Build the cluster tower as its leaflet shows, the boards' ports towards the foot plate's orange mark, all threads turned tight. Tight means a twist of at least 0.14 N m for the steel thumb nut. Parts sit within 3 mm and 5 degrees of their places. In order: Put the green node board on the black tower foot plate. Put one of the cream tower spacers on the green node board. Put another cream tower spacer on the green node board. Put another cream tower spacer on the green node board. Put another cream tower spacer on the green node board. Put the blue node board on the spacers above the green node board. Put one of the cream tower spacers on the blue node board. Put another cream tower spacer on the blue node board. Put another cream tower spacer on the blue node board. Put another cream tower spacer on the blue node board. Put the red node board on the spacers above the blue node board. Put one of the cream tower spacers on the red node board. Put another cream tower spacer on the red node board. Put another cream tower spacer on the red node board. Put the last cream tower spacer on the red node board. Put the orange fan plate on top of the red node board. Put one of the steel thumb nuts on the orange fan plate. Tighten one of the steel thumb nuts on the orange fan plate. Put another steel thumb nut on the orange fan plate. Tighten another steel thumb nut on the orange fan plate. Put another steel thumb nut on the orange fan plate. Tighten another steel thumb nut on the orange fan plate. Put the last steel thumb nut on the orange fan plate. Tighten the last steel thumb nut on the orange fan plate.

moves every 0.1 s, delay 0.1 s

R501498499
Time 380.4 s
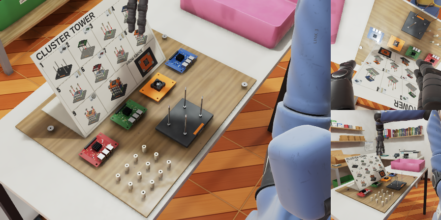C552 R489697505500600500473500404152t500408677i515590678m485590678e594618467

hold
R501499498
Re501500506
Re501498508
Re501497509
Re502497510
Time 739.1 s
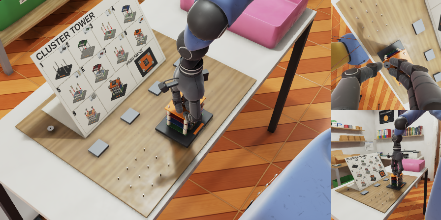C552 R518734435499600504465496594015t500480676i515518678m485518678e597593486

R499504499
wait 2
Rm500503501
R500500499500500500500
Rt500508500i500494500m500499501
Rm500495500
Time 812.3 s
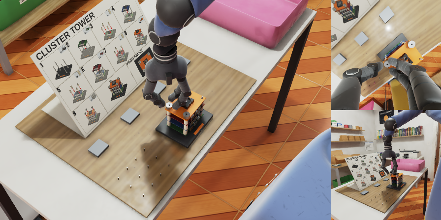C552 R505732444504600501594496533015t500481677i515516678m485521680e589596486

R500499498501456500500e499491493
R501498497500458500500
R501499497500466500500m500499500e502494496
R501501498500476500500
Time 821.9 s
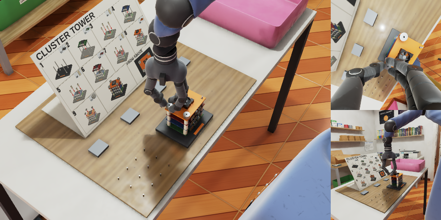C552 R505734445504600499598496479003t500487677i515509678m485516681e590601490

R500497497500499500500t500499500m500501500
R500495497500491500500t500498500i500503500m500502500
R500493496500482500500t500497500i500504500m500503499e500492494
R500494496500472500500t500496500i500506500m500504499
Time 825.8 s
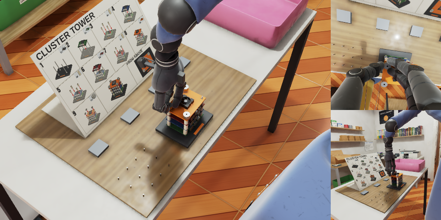C552 R505734444503600504550495587005t500486677i515512679m485515680e588593483

hold
R500501500500507501500e502502503
R500501501500515501500
R499501501500524500500
R499501501500529500500t500502499i500499499
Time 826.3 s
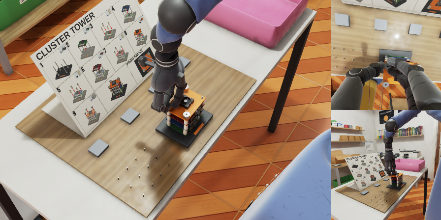C552 R505734444502600503562496579004t500486677i515511679m485516680e588594484

R500501501500527500500t500503498i500500498e501507506
R501501500500520500500t500504498i500501498
R500501498500511500500t500507498i500502499
Rt500510497i500503500
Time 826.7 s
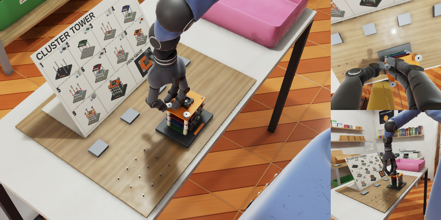C552 R505734444504600502584496554005t500485677i515510677m485516680e588596486

Rt500512496i500503501
hold
R501501499500503500500
R501501499500512500500
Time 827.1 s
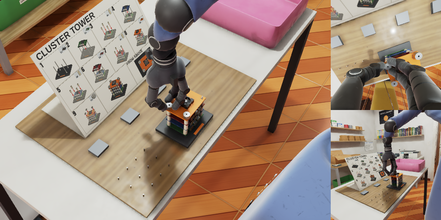C552 R504734444504600502585496553005t500487677i515512677m485517681e588596486

R501501500500521500500
R501501500500526500500e503508506
R501501499500525500500
R501501499500516500500t500501499i500497501m500494498
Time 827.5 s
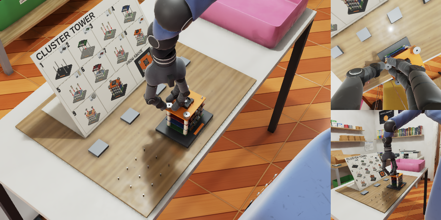C552 R504734445504600501596496526005t500487677i515512677m485518681e588598487

R501501499500507500500t500502498i500495500
Rt500503498i500495501
Rt500506497i500495500
R500501498501502500500t500509497
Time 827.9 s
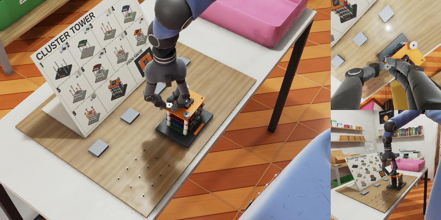C552 R505734445504600500599496517006t500485677i515510679m485517681e589598488

R500501498500511500500t500511497
R500501499500521500500
R501501499500526500500e503508507
R501501498500525500500t500502499
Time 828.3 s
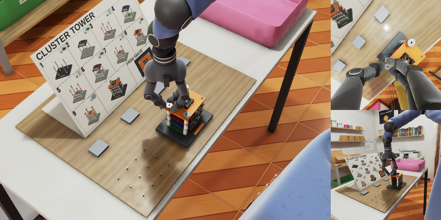C552 R505734445504600500600496497005t500487677i515509679m485519681e589600489

R501501498500516500500t500503498i500498500
Rt500504497i500500501
Rt500506497i500502501
Rt500508497
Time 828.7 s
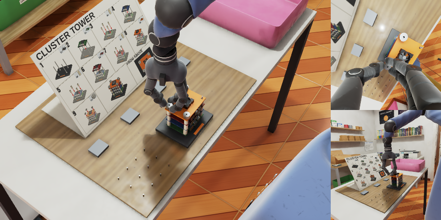C552 R505734445504600500598496479004t500486677i515507679m485518681e590601490

Rt500507498m500495499
R500497497t500502499i500501500m500498499
R500492497t500498500m500501500
R500483499500501500500t500497500i500502500m500502500
R501475503500502500500t500496500i500503500m500503500e514488496
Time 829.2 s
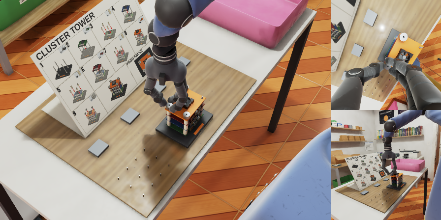C552 R505731445504600499598496478006t500485677i515508679m485519681e591599489

R503477514500503500500t500492500i500512500m500506499e519490499
R505484525500505500500t500494500i500512500m500503498e523497504
R507495537499508500500m500501498e525506510
R508503545499510500500m500499499e525511513
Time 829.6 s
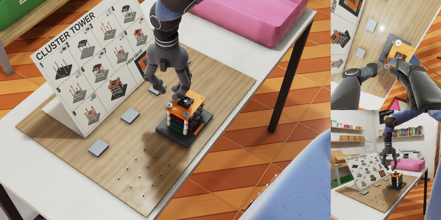C552 R507724453504600499596496473020t500478677i515518679m485523679e601597490

R509507550500511500500m500498499
R510508551500511500500
R510508550500511500500
R510509550500511500500i500500499e519514511
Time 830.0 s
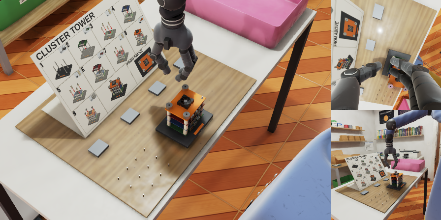C552 R511728475503600496591496458020t500478677i515521679m485521678e611604496

R510509551501511501500e517513510
R510508551501511501500e516513509
R510508550501511500500
R509508550501511500500
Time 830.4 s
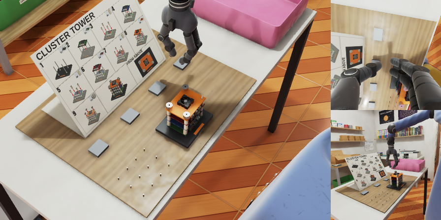C552 R515732497502600495582496444020t500478677i515521678m485521678e618609500

R509508550501511501500
R508509550500510501500
R501509547500510500500e497514507
R491510543501511500500e485514506
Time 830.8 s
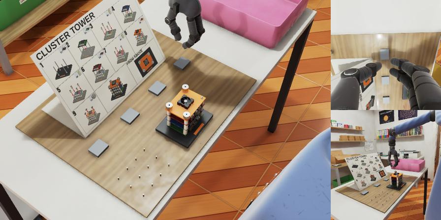C552 R519737522500600493571495430020t500478677i515521678m485521678e620615503

R478511539501511501500e475516506
R470513535501511501500
R464513533501511500500
R461513531501511501500
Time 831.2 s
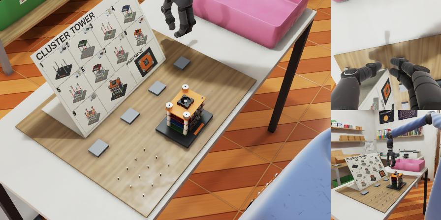C552 R510742537499600493560495420020t500478677i515521678m485521678e607622505

R459513531501511501500
R460513531501511501500
R460513529501510501500e450526497
R461512527502510501500e451525494
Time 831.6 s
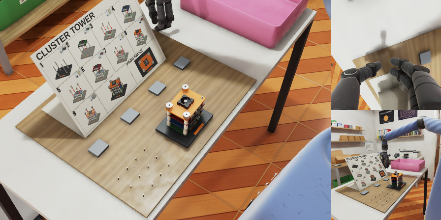C552 R491749553497600492545495411020t500478677i515521678m485521678e587632505

R465509519502508501500e457523493
R471507510501506501500e466522494
R479503499501504501500e478515496
R484501491e486507496
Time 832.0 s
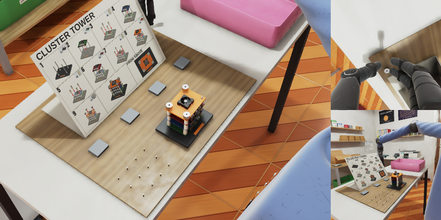C552 R480752559496600493537495407020t500478677i515521678m485521678e573639503

R488498487
R491498487
R494498490
R496499494
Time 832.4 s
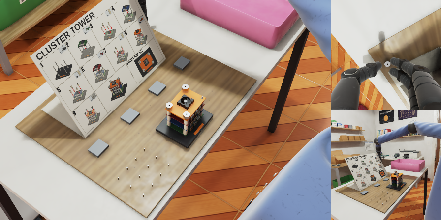C552 R475752554495600494536496407020t500478677i515521678m485521678e571638502

hold
hold
R500498498
hold
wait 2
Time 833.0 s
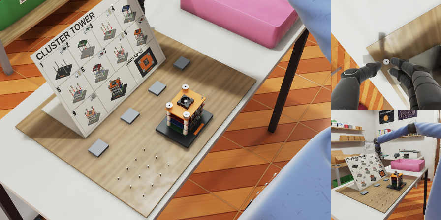C552 R474753554495600494536496407020t500478677i515521678m485521678e571638502

hold
hold
R501498499
hold
hold
R500499498
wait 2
R500500498
R500503498
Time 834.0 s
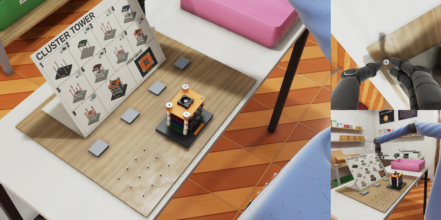C552 R475753554495600494536496407020t500478677i515521678m485521678e571638502

R499508498
R499511499
R499511499
R500510498
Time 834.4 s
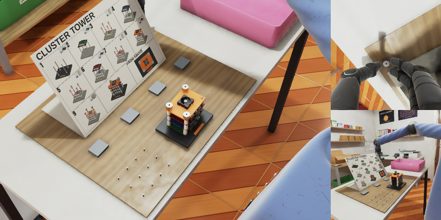C552 R474757554495600494536496407020t500478677i515521678m485521678e571641502

R500507498
R500504499
R500500499500501501500
hold
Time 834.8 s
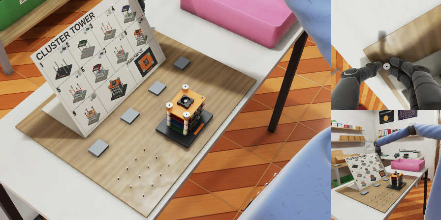C552 R474760554495600494536496407020t500478677i515521678m485521678e571643503

R500499498500500500500
hold
hold
hold
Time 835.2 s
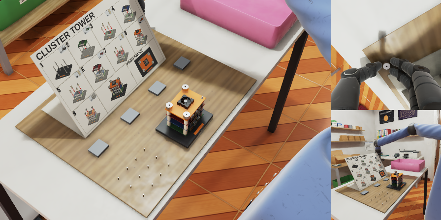C552 R474760554495600494536496407020t500478677i515521678m485521678e571643503

Rt500505500i500496500m500495500
hold
Rt500505500i500496500m500495500
Rt500505500i500496500m500495500
Rt500505500i500496500m500495500
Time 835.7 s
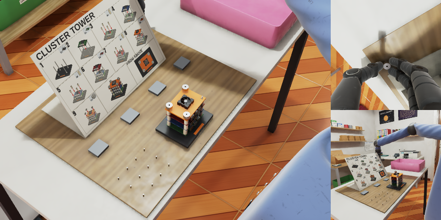C552 R474760554495600494536496407011t500483677i515517678m485516678e571643503

Rt500500499i500496500m500499500
Rt500499499i500495500
Rt500504498i500499499m500496498
Rt500508498i500498499m500494498
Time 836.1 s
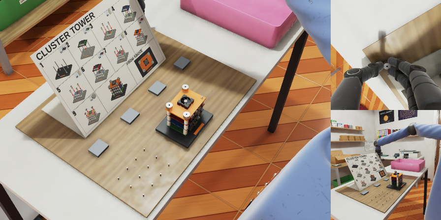C552 R474760554495600494536496407009t500483676i515513678m485515679e571643503

Rt500507498i500500499m500496498
R500498499i500498499m500496499
R500497499t500505499
R502494501m500495499
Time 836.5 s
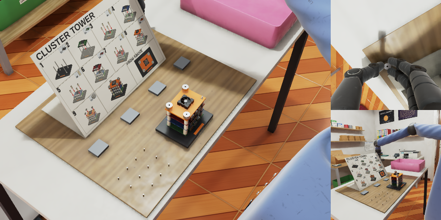C552 R474760554495600494536496407007t500485676i515514678m485515679e571643503

R505490505
R509487508
R514486509500499500500
R521486505500496500500
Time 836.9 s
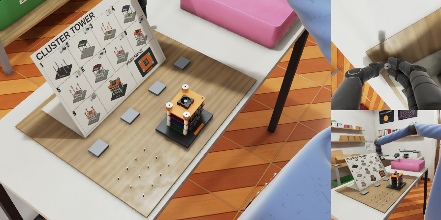C552 R477756557495600494536496407007t500485677i515514678m485515679e574640503

R527486496500493500500
R532486484500491500500e535490509
R536486474500489500500e543492511
R538486469500487500500t500505498i500497499m500494498
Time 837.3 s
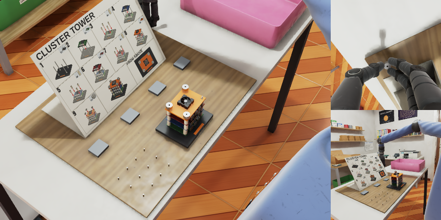C552 R489751553495600494546497411007t500485677i515514678m485515679e591634507

R538486467500486499500i500496499
R538486466500486499500t500506497
R538486466499486499500i500496498
R538486466499487499500m500493497
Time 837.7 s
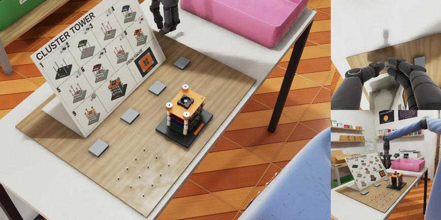C552 R508745538496600494565498424006t500485676i515514678m485515679e611627508

R536487464499487499500e535486497
R530488461499486499500e530485495
R523488457499486499500
R516488453499486499500
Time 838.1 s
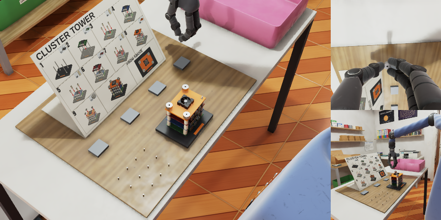C552 R520741524498600494577498436006t500485676i515514677m485514678e625620506

R511489450499486499500
R508490449499487499500e506490495
R506490448498487499500e503489495
R506489447499486499500e501490495
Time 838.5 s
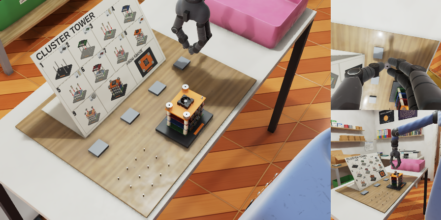C552 R525737504499600494588497453006t500485676i515514677m485514678e629615503

R506490447499486499500e501491496
R506490447499486499500e500491496
R506489448499487500500e496490494
R506490447499487499500e495490495
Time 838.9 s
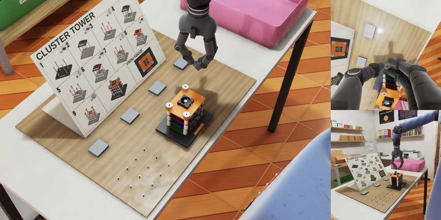C552 R528733482501600494596497472006t500485676i515514677m485514678e629610501

R506490447499486499500e493490495
R506490450499487500500e493490494
R505491455498488500500e493491494
R504493465498491499500
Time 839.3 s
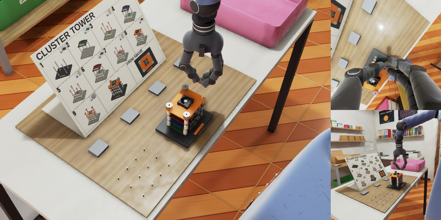C552 R531729461502600494600497491006t500485676i515514677m485514678e625604497

R502495476499494499500
R500497486499497500500
R500498493499499500500
hold
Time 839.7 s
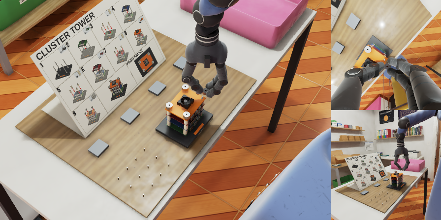C552 R531728452503600494600497499006t500485676i515514677m485514678e624603497

hold
hold
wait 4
R499499499
hold
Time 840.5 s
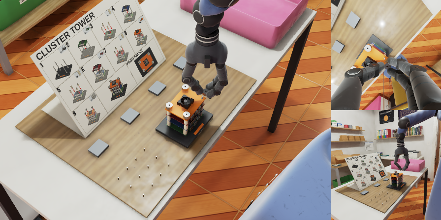C552 R532728452504600493600496499006t500485676i515514677m485514678e623603497

R499499498
hold
hold
hold
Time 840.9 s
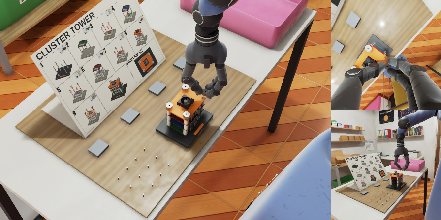C552 R531728452504600493600496499006t500485676i515514677m485514678e623603497

R499500500
R498501500
R497503501
R496505502
R496506502
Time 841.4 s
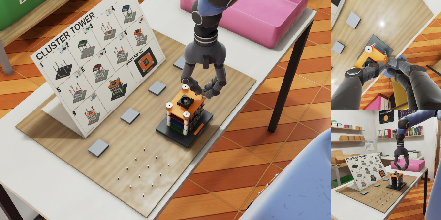C552 R530729453504600493600496499006t500485676i515514677m485514678e622604497

R497506501
R499506500
R500505499
hold
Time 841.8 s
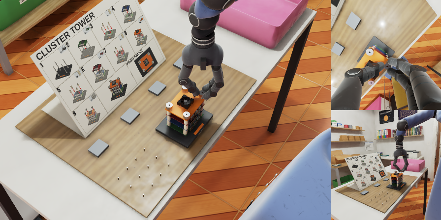C552 R529732454504600493600496499006t500485676i515514677m485514678e620606498

R500501499
hold
hold
hold
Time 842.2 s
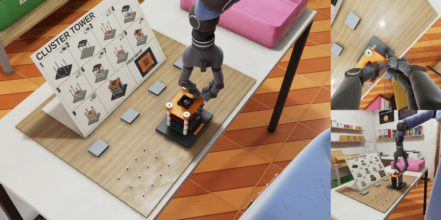C552 R530733454504600493600496499006t500485676i515514677m485514678e620607499

hold
R499500498
R499501498
R500501499
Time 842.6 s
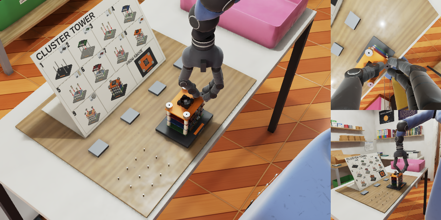C552 R529733454504600493600496499006t500485676i515514677m485514678e620607499

R500501499500504500500
R500500499500510500500e504502501
R500500500500523500500
R500499500500536500500
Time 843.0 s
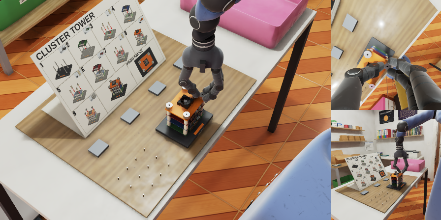C552 R530734454502600492598496481006t500485676i515514677m485514678e621608499

R501499500500543500500e514511506
R501500500500546500500
R501499500500547500500e513508504
R501499500500547500500
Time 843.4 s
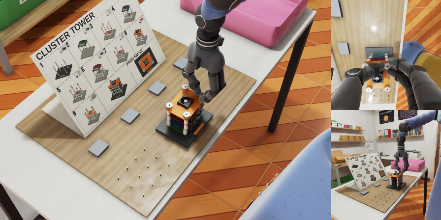C552 R530734455497600492565496424006t500486676i515514677m485515678e627611501

R501499499500547500500e509506502
R501499499500546500500
R501499498500546500500
R501499498500545500500e502502501
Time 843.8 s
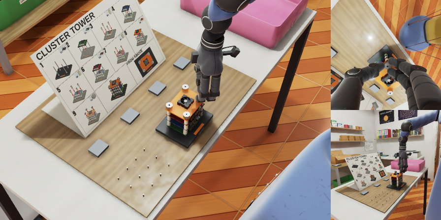C552 R531734455493600496502496400006t500486676i515514677m485515678e630613502

R501499498500545499500
R500499498500545499500e497499500
R500500498500545500500
R500499497500545500500e495498499
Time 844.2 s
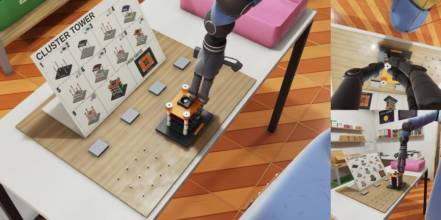C552 R531734454492600501440496420006t500485676i515514677m485514678e628612502

R500499497500546500500
R500499497500546500500e490496498
R499499497500545500500
R499499497500541500500e490497498
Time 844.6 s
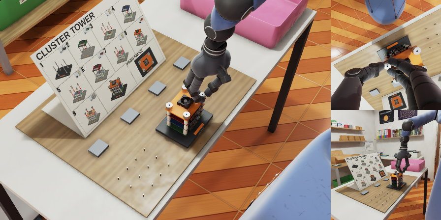C552 R532734454494600506403496476006t500485676i515514677m485514678e623610501

R499499498500531500500
R499499499500519500500
R499499499500508500500
hold
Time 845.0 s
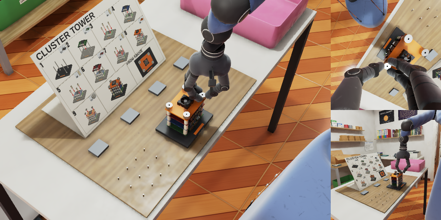C552 R532734453496600508400496508006t500485676i515514677m485514678e620609500

hold
Rt500503500i500498500m500496499
R499497499t500501500i500499500m500499500
R500494499t500499500i500501500m500501500
R500491499t500498500i500503500m500503500
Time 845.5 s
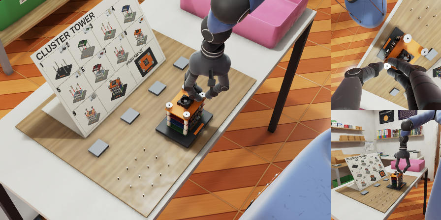C552 R532733453496600508400496508008t500484677i515515678m485514678e621609500

R500489499t500498499
R500490499500500499500m500503500
R500494498t500498500
Ri500501500
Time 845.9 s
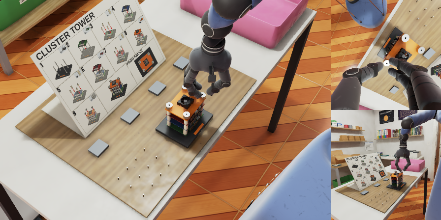C552 R532730454497600507400496508013t500482676i515517678m485517678e622607499

hold
R500499499
R500499499500499500500t500504500i500497501m500495500
R499499499499492499500t500505500i500496501e505502502
R499499499497483498500i500496500
